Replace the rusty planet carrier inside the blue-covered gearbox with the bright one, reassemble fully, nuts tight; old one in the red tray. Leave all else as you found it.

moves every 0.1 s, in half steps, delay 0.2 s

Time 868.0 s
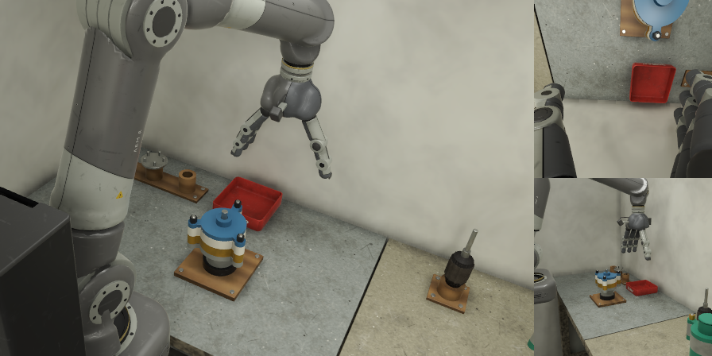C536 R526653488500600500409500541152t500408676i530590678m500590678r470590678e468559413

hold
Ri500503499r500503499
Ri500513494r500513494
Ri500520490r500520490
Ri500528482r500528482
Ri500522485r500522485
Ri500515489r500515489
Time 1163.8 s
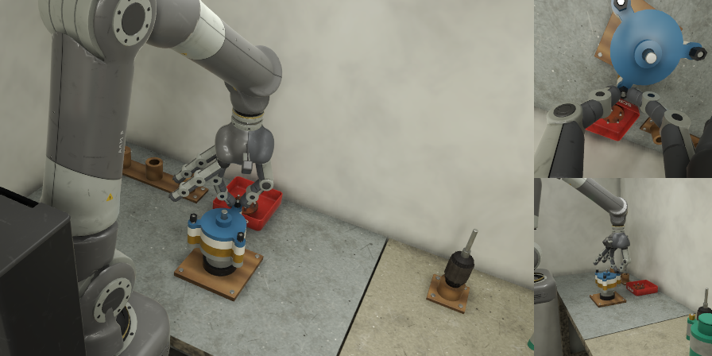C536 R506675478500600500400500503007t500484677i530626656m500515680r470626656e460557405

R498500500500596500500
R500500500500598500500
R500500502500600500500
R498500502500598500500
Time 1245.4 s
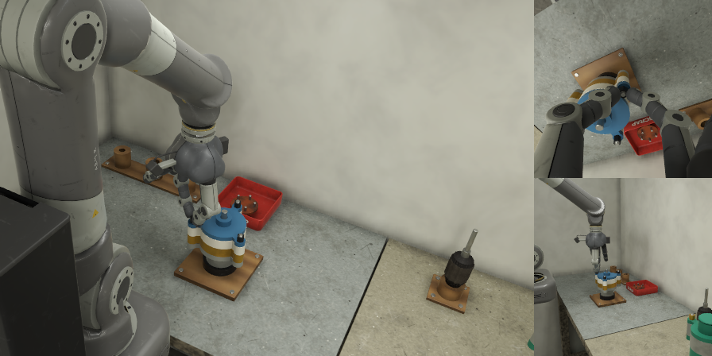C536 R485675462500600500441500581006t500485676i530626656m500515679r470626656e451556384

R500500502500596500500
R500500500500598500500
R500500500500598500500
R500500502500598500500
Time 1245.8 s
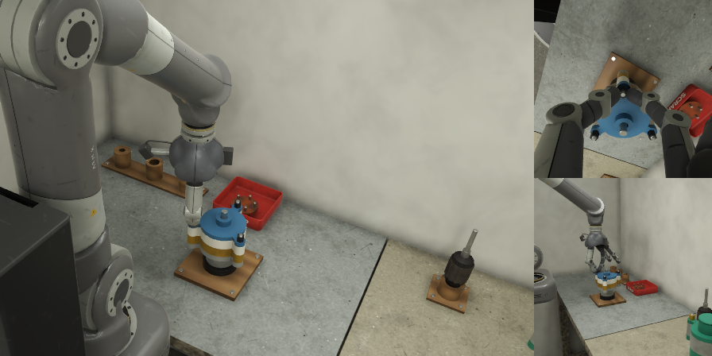C536 R485675462500600500505500600006t500485676i530626656m500514679r470626656e450556385

R500500502500598500500
R500500500500598500500
R500502500500598500500
R500502500500598500500
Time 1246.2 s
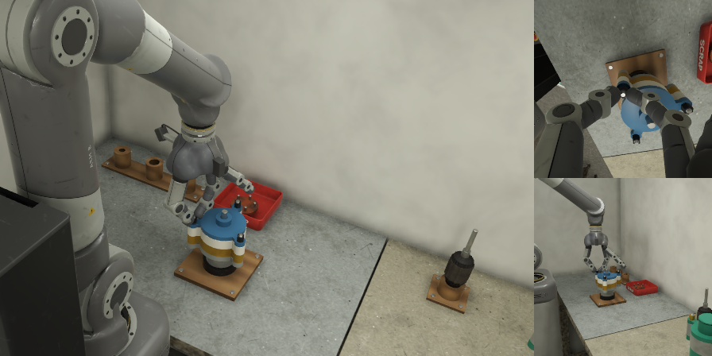C536 R485675462500600500572500569006t500485676i530626656m500514679r470626656e449556385

R500500500500598500500
R500500500500598500500e502500500
R502502500500598500500
R502502500500596500500
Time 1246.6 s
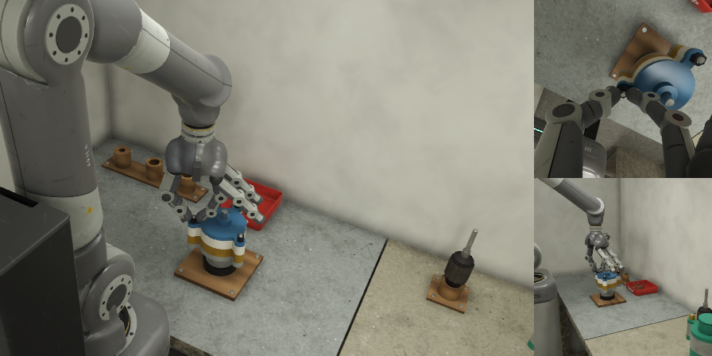C536 R485675462500600500600500501006t500485676i530626656m500515679r470626656e447556386

R500500500500598500500
R500500500498598500500
R500500500498588500500
R500502500500570498500
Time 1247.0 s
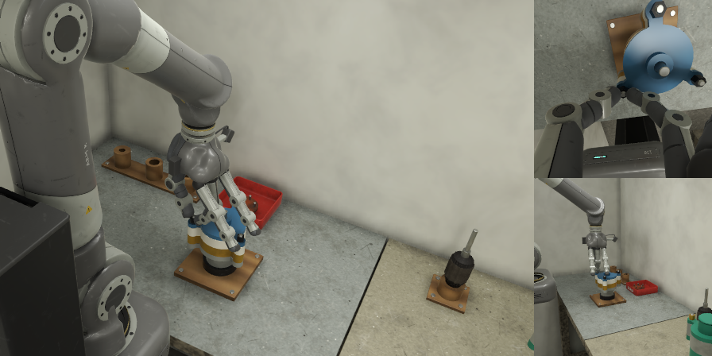C536 R485675462499600500573501432006t500485676i530626656m500515679r470626656e447556386

R500500498500546498500
hold
hold
R500502500500500500500
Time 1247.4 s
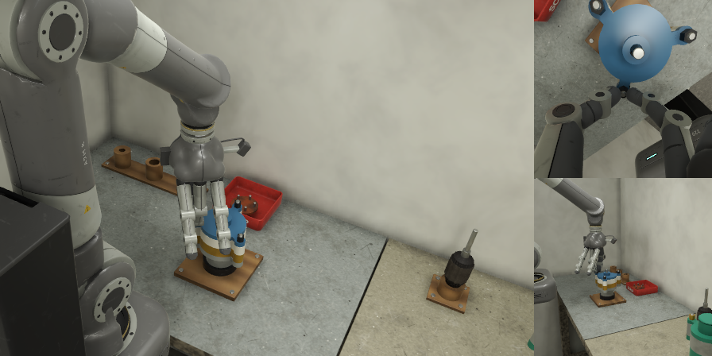C536 R485675462500600500528500404006t500485676i530626656m500515679r470626656e446556387

hold
hold
Rt500500501m500498499
Rt500500501m500499500
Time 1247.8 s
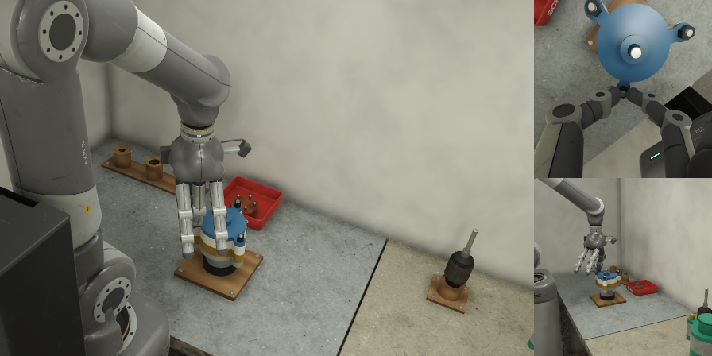C536 R485675463500600500526500404006t500485676i530626656m500515679r470626656e446556387

Rt500499500m500501500
Rt500499499m500501500
Rt500498499m500502500
Rt500496499m500503499
Rt500492500m500507499
Rt500492500i500499501m500505499r500499501
Rt500495500
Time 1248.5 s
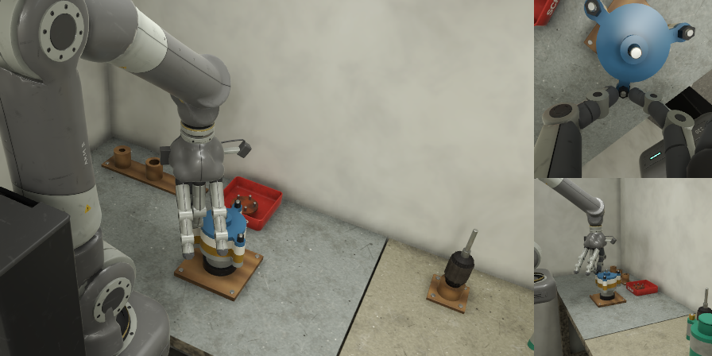C536 R485675462500600500527500404013t500481675i530626656m500518679r470626656e446556387

hold
R500498500500498500500
R500500500500478500500
R502500500500452500500m500499500
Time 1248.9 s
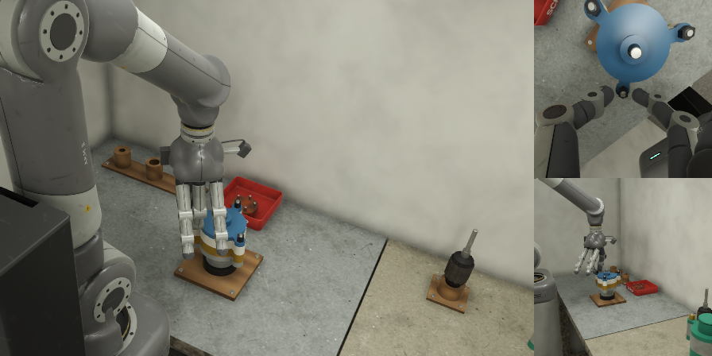C536 R485675462500600500527500404024t500475676i530625656m500523678r470625656e446556387

R502500498500428502500
R500500500500410502500
R500500500500404500500
R500500500500404500500
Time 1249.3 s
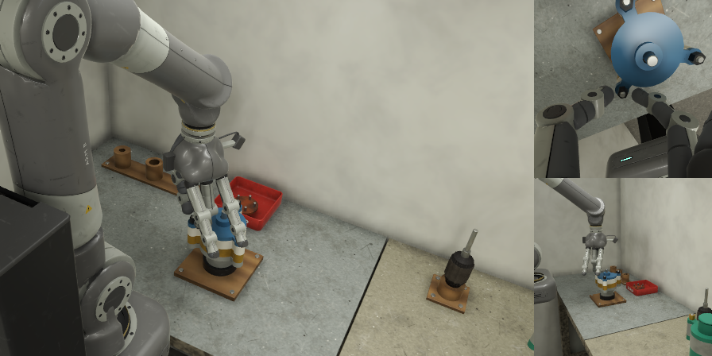C536 R485675462500600500571500430023t500475676i530625657m500522678r470625657e447556387

R500500500500404500500
R500500500500404500500
R500500500500404500500
R500500500500404500500
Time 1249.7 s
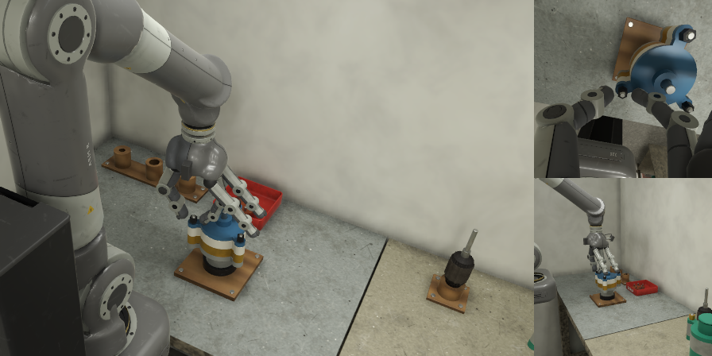C536 R485675462500600500599500487023t500475676i530625657m500522678r470625657e448556386

R500500500500402500500
R500498500500404500500
R500498500500404502500
R500500500500404502500
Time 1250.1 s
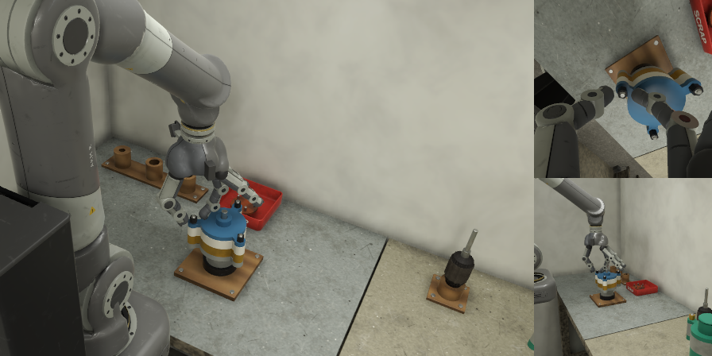C536 R485675463500600500581500558023t500475676i530625657m500522678r470625657e449556386

R500502500500404500500
R500500500500404500500
R500498500500410500500
R500500500500420500500
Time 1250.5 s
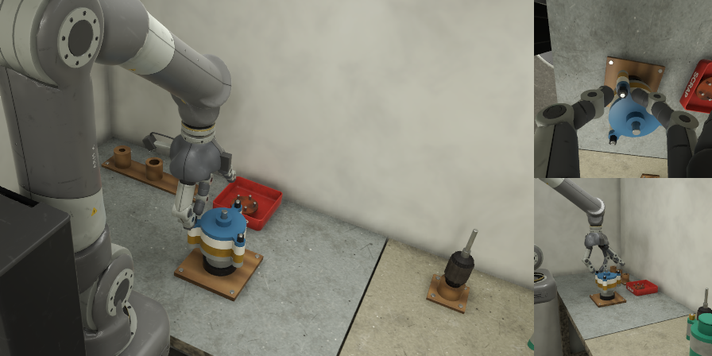C536 R485675462500600500512500599023t500475676i530625657m500522678r470625657e451556385

R500504500500446500500
R500508500
hold
R500502500500500500500
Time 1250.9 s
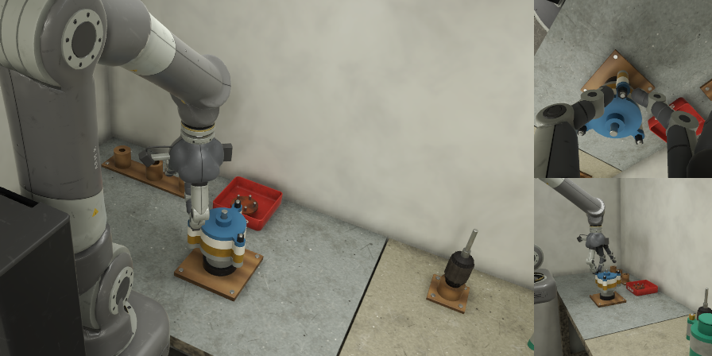C536 R485676463500600500471500596023t500475676i530625657m500522678r470625657e451556385

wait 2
Rt500505500m500495500
Rt500509500
Rt500504500m500495500
Rt500504500m500495500
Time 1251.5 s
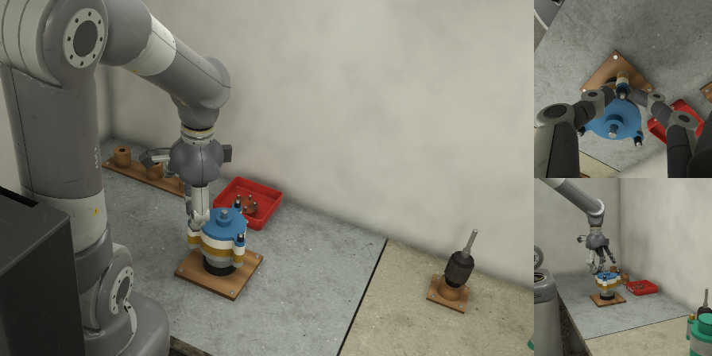C536 R485676463500600500471500596019t500477676i530625657m500520678r470625657e451556385

Rt500501500m500498499
Rt500511496i500497502m500484493r500496504
Rt500523489i500494505m500467481r500493506
Rt500531483i500493506m500456471r500493506
R500500500t500529484i500492506m500458473r500492506
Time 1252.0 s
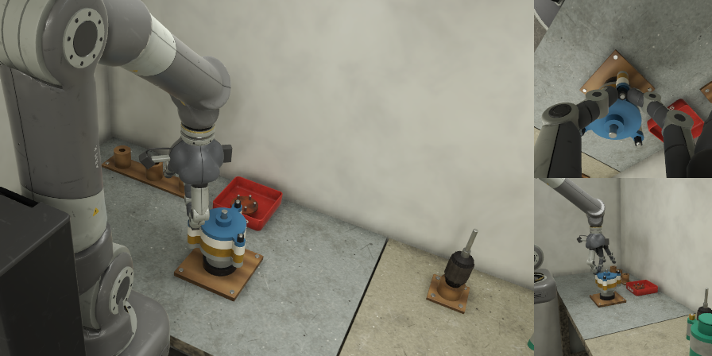C536 R485676463500600500471500596009t500482676i530624657m500515677r470625657e451556385

Rt500529484i500492506m500457473r500492506
R500498500500508500500t500529484i500492506r500492506
R500498500500528500500i500492505m500457472r500492505
R500500500500546500500i500492505r500492505
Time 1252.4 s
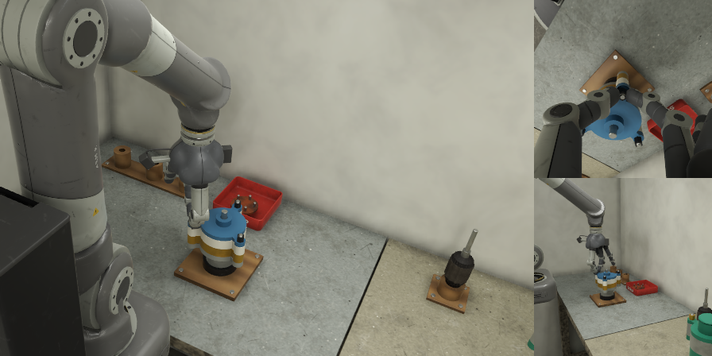C536 R485676463500600500471500596006t500484675i530615665m500513677r470615665e451556385

R500498500498558500500i500492505r500492505
R502498500498564500500i500492505m500457473r500492505
R502498500498564500500i500492505r500492504
R500498500500564500500
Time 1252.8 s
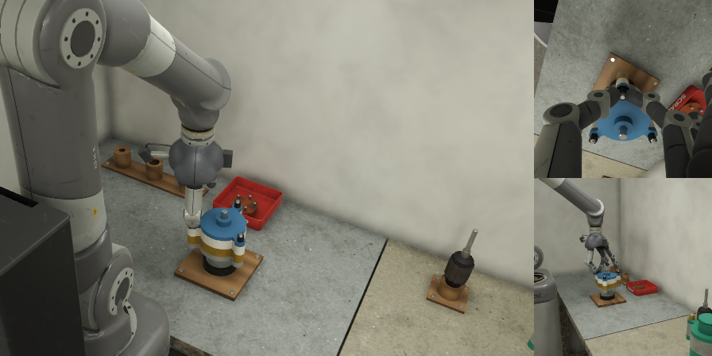C536 R485676463500600500502500600006t500484674i530606671m500513677r470606671e451556385

R502500500500560500500
R502498500498548500500t500529485i500499500m500458473r500496501
R502500498498526500500
R504500497498512500500t500528485m500459474
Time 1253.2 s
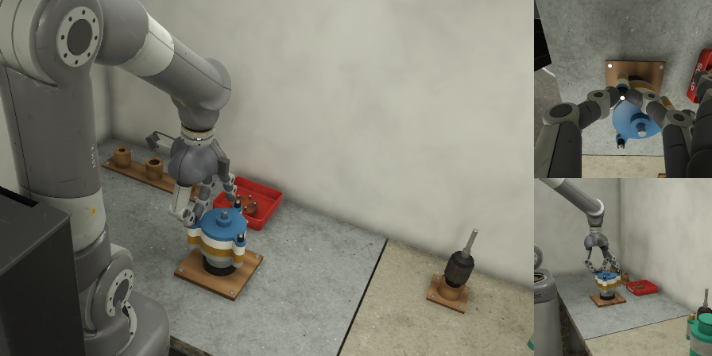C536 R484676463499600501548499588006t500484675i530599675m500514677r470598675e450556386

Rt500527486i500498501m500460475r500493504
hold
Rt500518492i500498501m500473486r500496502
Rt500504498i500501500m500493497r500499500
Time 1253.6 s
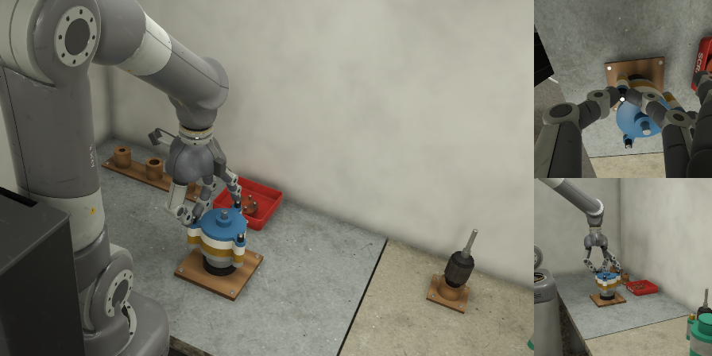C536 R484676463500600501555499583006t500484675i530597675m500513677r470604671e450556385

Rt500499500i500502499m500501500
Rt500498500m500502500r500499501
Rt500498500m500503500
Rr500497502
hold
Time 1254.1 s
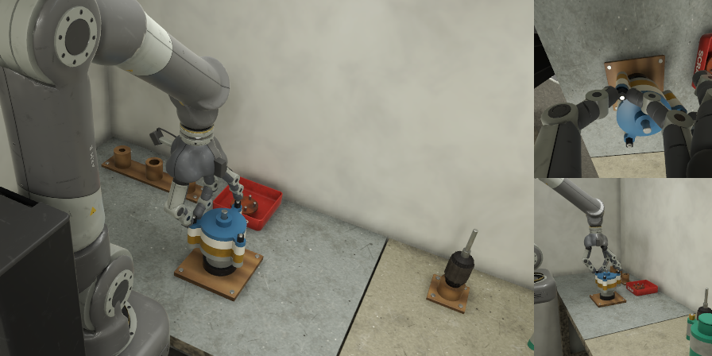C536 R484676463500600501557499582010t500481675i530598675m500515677r470606670e450556385

hold
Rr500495503
Rr500494503
Rr500493504
Rr500492504
Rr500492504
R500498498t500494500i500506497m500506500r500496502
R500488498t500482500i500516491m500515500r500502499
R500474498t500474500i500516490m500523500r500510494
